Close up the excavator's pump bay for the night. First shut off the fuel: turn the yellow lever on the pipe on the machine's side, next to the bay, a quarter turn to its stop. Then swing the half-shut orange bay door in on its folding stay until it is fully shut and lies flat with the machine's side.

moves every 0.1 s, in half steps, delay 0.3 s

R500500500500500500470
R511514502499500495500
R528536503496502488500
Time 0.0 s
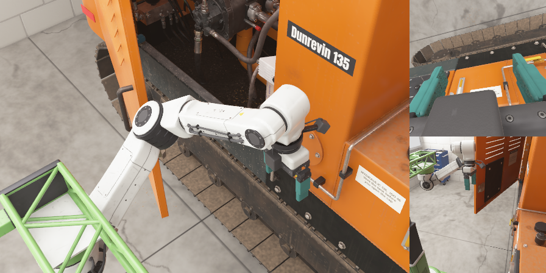C547 R540726423508600499445506583094e466708455

R547560507493504481500
R560578508491506473500
R568586508490506470500
R568588508488506469500e501586540
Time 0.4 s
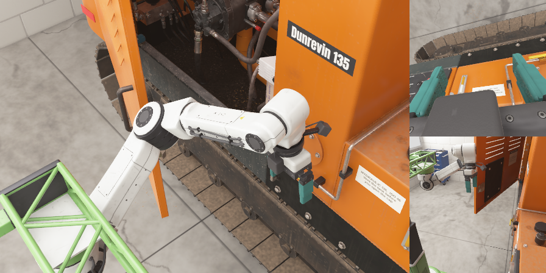C547 R545734424515599496446512584086e466713459

R569590506490506470500e502592536
R568590508491506469500e503592530
R565590509492506471500
R564592511492506471500
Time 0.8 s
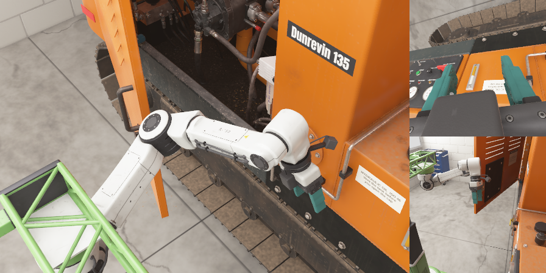C547 R559752426535593487455529584064e466730467

R562592510492506471500
R559592510491504473500
R557592511491504473500
R554596514493504473500
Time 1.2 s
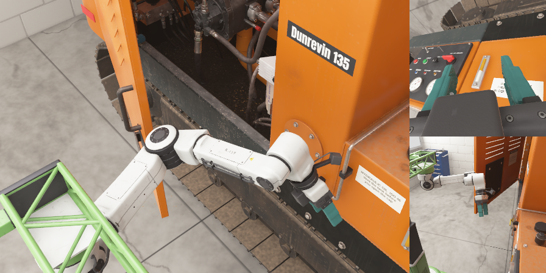C547 R573772428552583480466542584064e467749471

R547598519493504473500
R540598522492502471500
R531598526491502469500
R523600528491502469500
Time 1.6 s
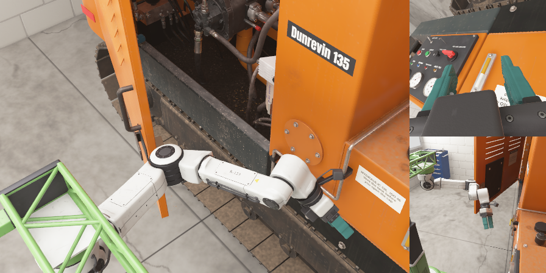C547 R584792431566570473477553582064e465769471

R513598533489500468500
R501596540488500465500
R487592544486498466500
R477586549483496466500
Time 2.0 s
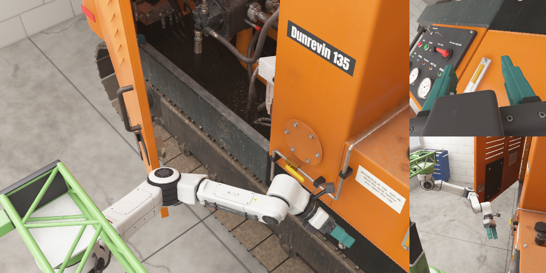C547 R590813437579552467491562578064e459792468

R466572556481494470500
R457558563478490475500e446558481
R457542560475488476500e450580456
R461530553474486477500e459584440
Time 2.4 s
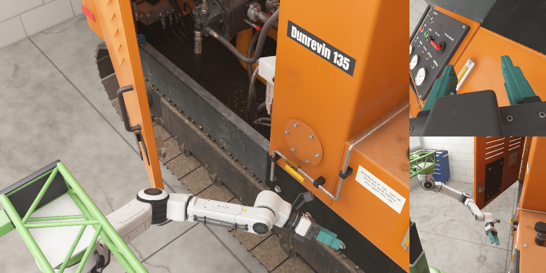C547 R585831447590527464506572570064e447807465

R466518552475482480500
R468510549474480482500
R472504546473478483500
R476500544473478486500
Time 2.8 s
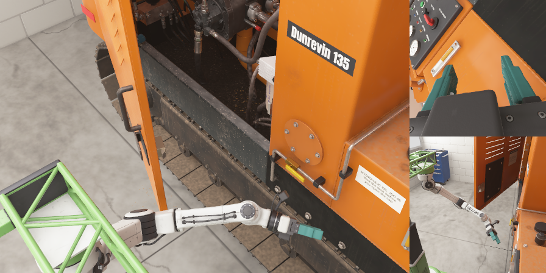C547 R577838459596506472511582556064e438823455

R478494545475476487500
R478490545476472490500
R479486543476470493500
R480482544477470495500
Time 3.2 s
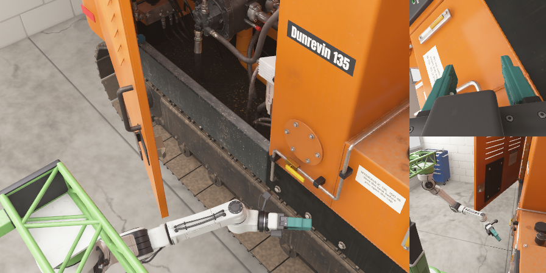C547 R571839469599491489513590541064e433831446

R479478546479468496500
R475476548479468496500
R473478552479468499500
R475478553481466500500
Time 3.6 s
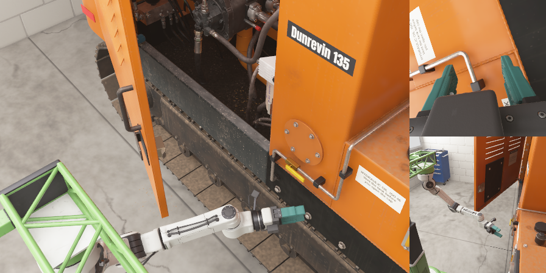C547 R567835479598487513509596527064e427830449

R475474553481466500500
R473472552480466502500
R473470552482468503500
R478472545485472502500
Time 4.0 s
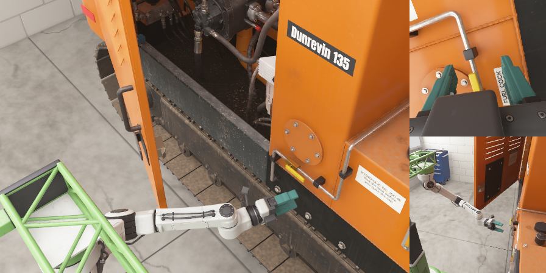C547 R561830490592490538505599514064e423820461

R480476537487476502500
R485480528489482503500
R490488517493490503500e503484514
R495494509497496501500e502490508
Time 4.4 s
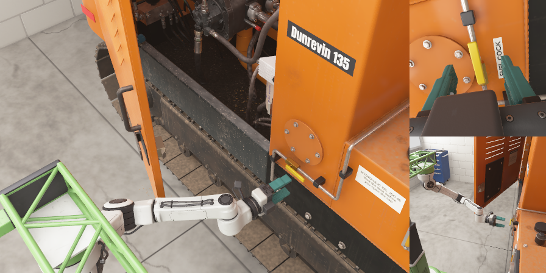C547 R556824500582497558501600503064e423815466

hold
hold
hold
R527504505500500500460
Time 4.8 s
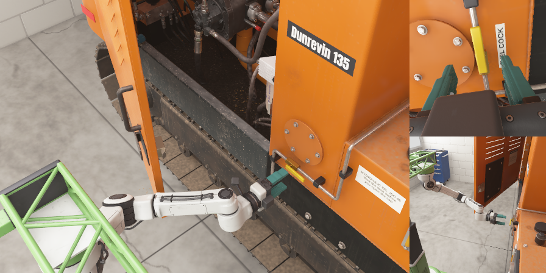C547 R554823502579500561500600500064e423813467

R553506509500500500460
R558506512500500500460
R543504514
R529502513
R517498510500500500460
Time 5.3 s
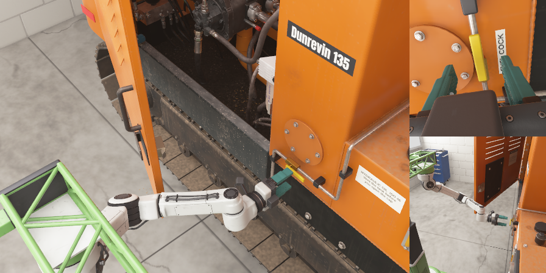C547 R562824504579500561500600500064e432812467

R509498505500500500460
R501500503500500500461
R500500500
hold
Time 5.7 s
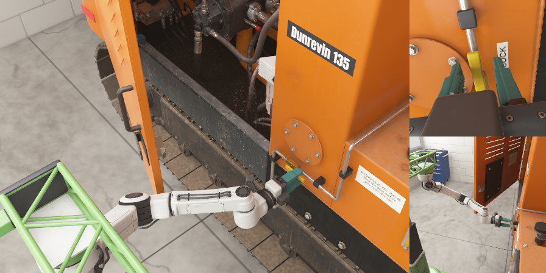C547 R567824506579500561500600500035e437810466

hold
hold
R500496500491500495500
R500492500481500486500
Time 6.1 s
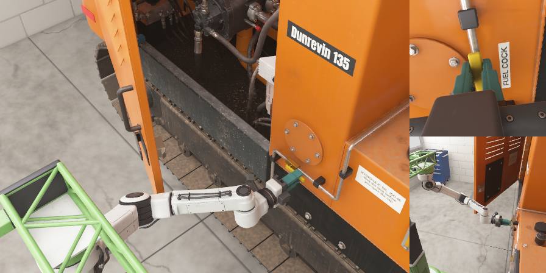C547 R567824506579500561500600500016e437810466

R499486502473500479500
R499484502470500477500
R498484503468500476500e495510492
R498484503467500473500e495510492
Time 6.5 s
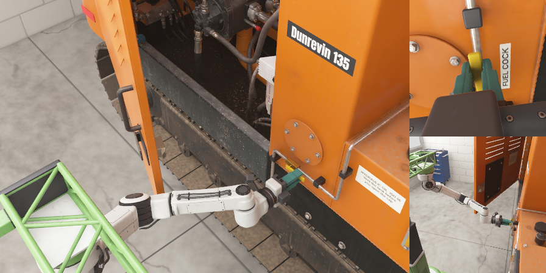C547 R567823506579500561507599491016e436812465

R497482505467500473500e496512491
R496484507469500474500
R494484506469500474500
R493484508469500474500
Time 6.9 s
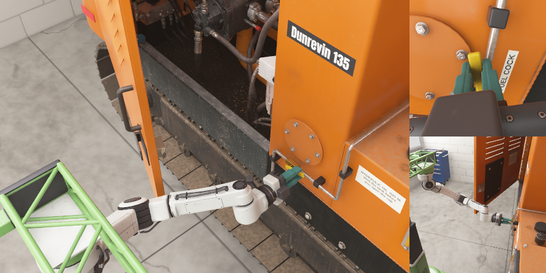C547 R567819507579500561524592469016e435814464

R492484509469500474500
R492484509468500476500
R491486511468500476500
R491486511469500474500
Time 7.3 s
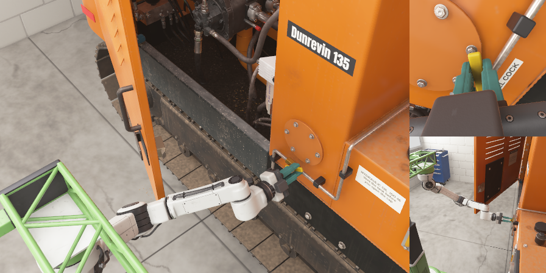C547 R565816509579500561540576449016e435818461

R490486513469500474500
R490488513469500474500
R489488514471498475500
R489490514471498475500
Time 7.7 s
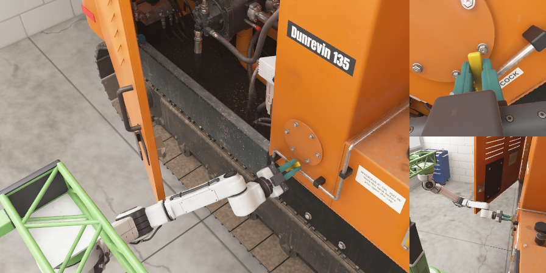C547 R564814511579500561552554433016e434820459

R488490516471498475500
R488490516471500475500
R488492516471500478500
R489494514475498480500
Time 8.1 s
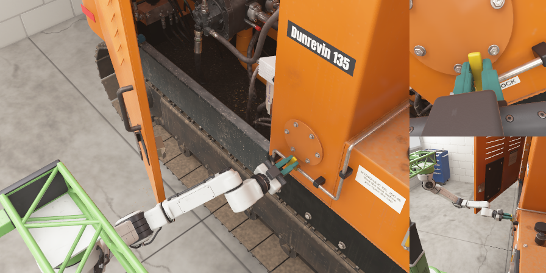C547 R562813513579500561559527424016e434823456

R490494513480498483500
R491494511485498486500
hold
hold
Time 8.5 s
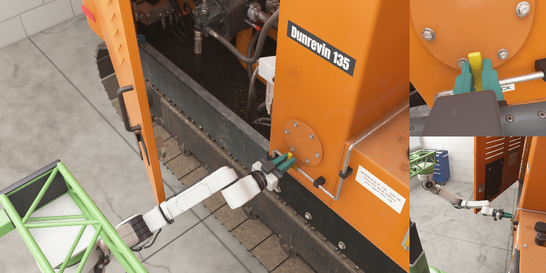C547 R560812515579500561561501421016e434824454

R495494509492500493517
hold
hold
hold
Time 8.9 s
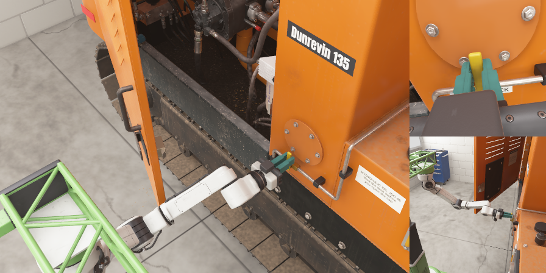C547 R560812516579500561561497421016e434825454

R492494509
hold
R498500496498500499500
R479500480502500501500
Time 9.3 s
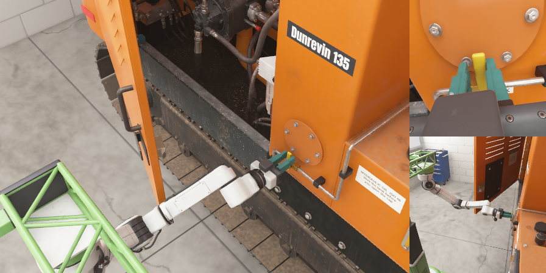C547 R559812517579500561561495421033e433824454

R458502461502500504500e458526481
R438508448498500508500
R427516447492502514500
R429528452487504522500
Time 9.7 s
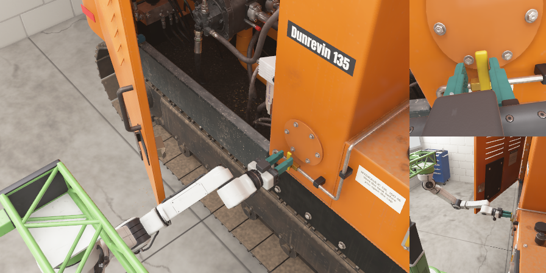C547 R554812513579500561561496421033e429827452

R434536458481506528500
R432542454479506531500
R421544450479506531500e439500493
R412544444481504528500e434506481
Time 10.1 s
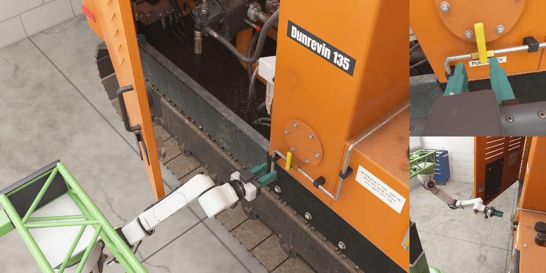C547 R539817503579517559560497420033e415831449

R407542446482504526500
R405540445484504523500
R403538448486502519500
R402536450488502516500e418502455
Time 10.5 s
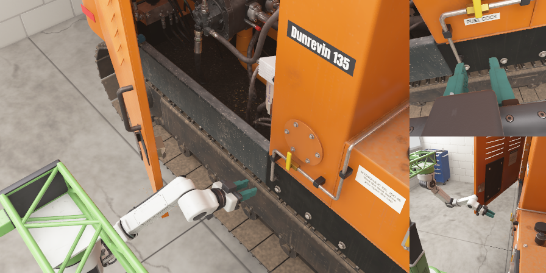C547 R521826492575540553558497419033e401833444

R401534452488502512500e405488459
R397532454489500510500e398478459
R396530456490498508500
R395526457491498506500
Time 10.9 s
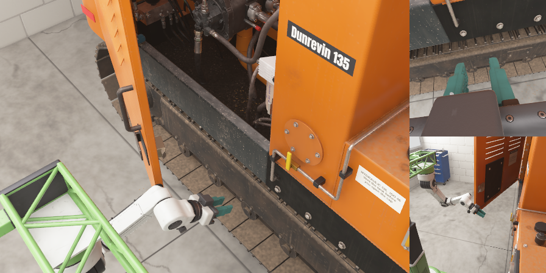C547 R500833481571552548558496418033e384834434

R394524459492496505500
R393524464492494505500
R391522471494492506500
R388522488495490504500
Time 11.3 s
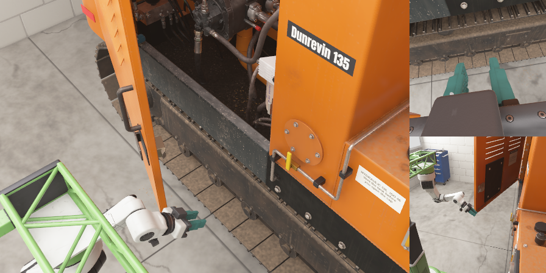C547 R478838472568557546560494420033e361826423

R390522508498490503500
R398520537500490504500
R410518560500492504500
R422516579502492504500
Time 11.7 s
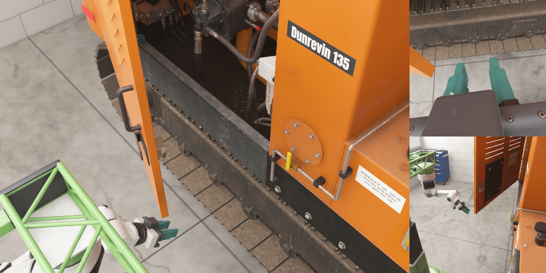C547 R455842470563560549565493425033e342811408

R434514589504494505500
R450514591504494505500
R463512588
R485510580502496504500
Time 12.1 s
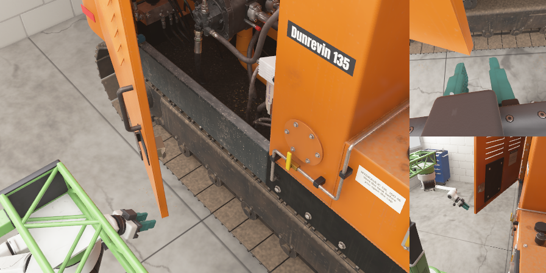C547 R438846485558561553570496428033e334797411

R506508571502496504500
R532506552
R548502533
R557500523503500499500
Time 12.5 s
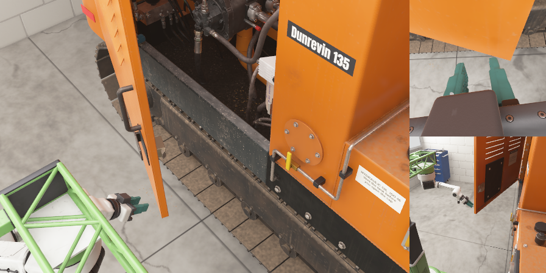C547 R434848503555562556572499430033e336794423

R562500521503502499500
R572500525504502498500
R573500526502502497500
R578498529501504498500e556526555
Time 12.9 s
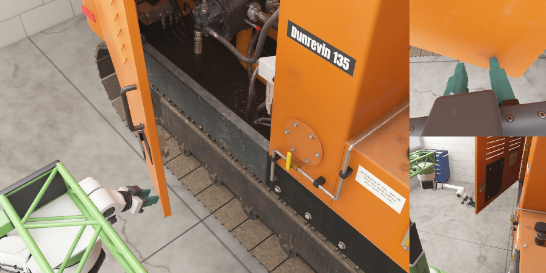C547 R446849509555561556571500430033e343801432

R585498533503504499500e563522559
R590498536504504498500e568522558
R589500538e572520555
R588500539502504497500e574514556
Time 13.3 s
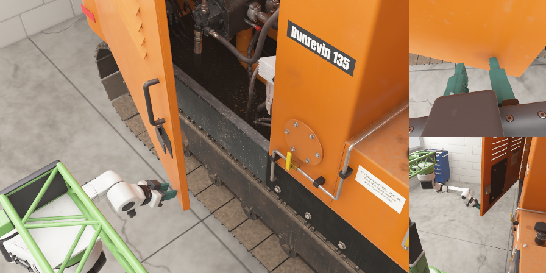C547 R463848515558560556569500428033e356808443

R587500541504504498500e573508553
R586498543504504498500e576500553
R588498544502504497500e577494551
R587498546502504497500e579488550
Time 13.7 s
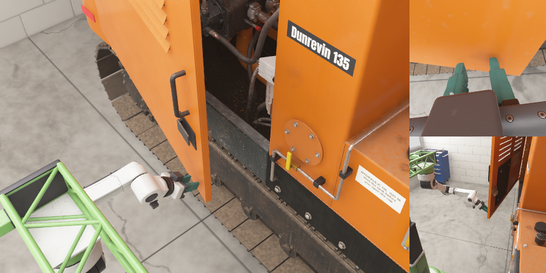C547 R482849524560558555567500426033e371810455

R585500549504504498500e579484548
R581498551504502498500e581478544
R578498549504502498500e579476539
R571496545504504498500e574472536
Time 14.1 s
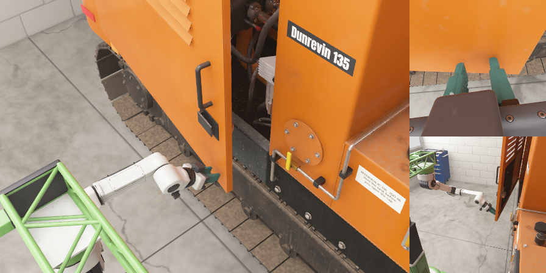C547 R500849533563556554565500424033e389808466

R561498542502504497500e568472530
R552498538502502497500e563474524
R547498535
R540496531503502499500
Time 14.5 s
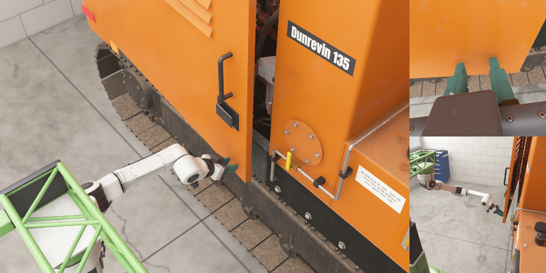C547 R516849543565554553563500422033e405802474

R535496528
R531498526501502498500
R529500522
R524500519501500498500
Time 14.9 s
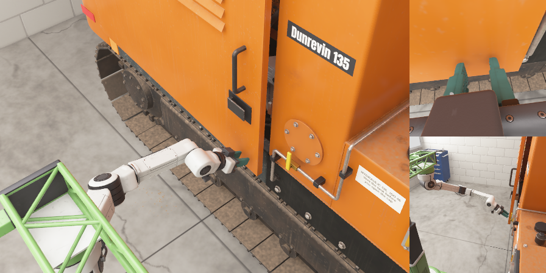C547 R525849550566553553562500422033e417798477

R525500520
R526500523
R529500522503498499500
R518500513
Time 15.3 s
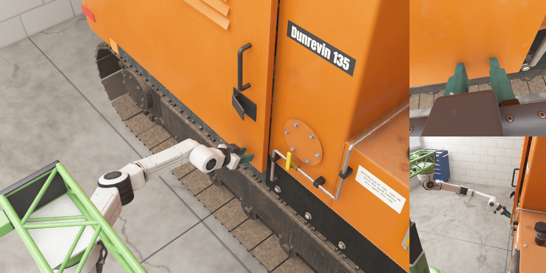C547 R529849552568552552561499421033e423797477

hold
hold
R492498493500500500540e481488507
R468500471500500500540
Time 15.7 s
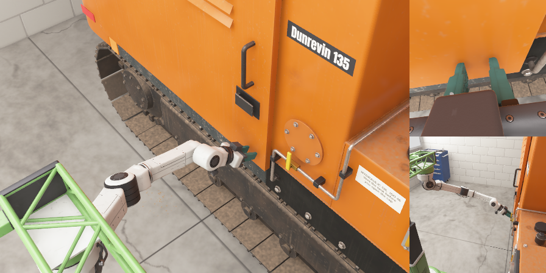C547 R531849554568552552561500421032e427798476

R434500446499500502540
R416494438500500500540
R414488441500498500540
R425484446500500500540
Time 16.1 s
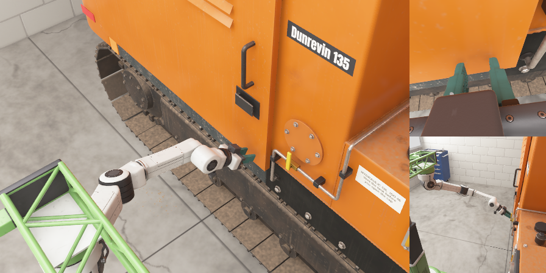C547 R525849549568552552561500421033e416797478

R444484457500500500540
R467490470500500500534
R484494483
hold
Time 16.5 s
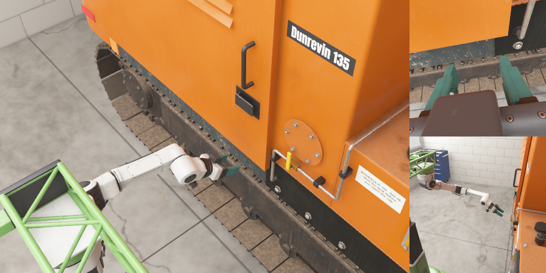C547 R510846538568551553562500421069e396804471

hold
hold
R500500500
hold
